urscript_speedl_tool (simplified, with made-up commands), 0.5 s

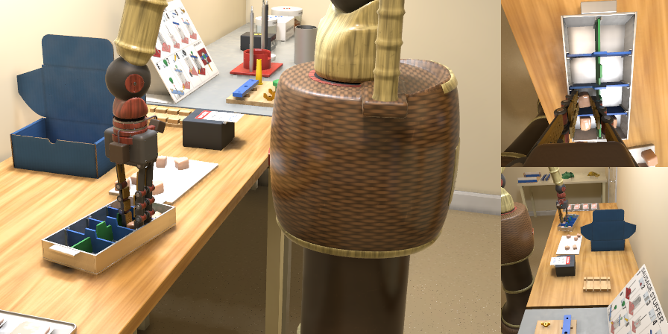R -219 624 1375, 0 100 1, -87 0 49, 28. Camera 673, 0 35 94, 100 -1 0

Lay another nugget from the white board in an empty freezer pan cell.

speedl(in_tool([-0.131, 0.048, -0.069, 0.00, 0.00, 0.24]), a=5)
rq_move(200)
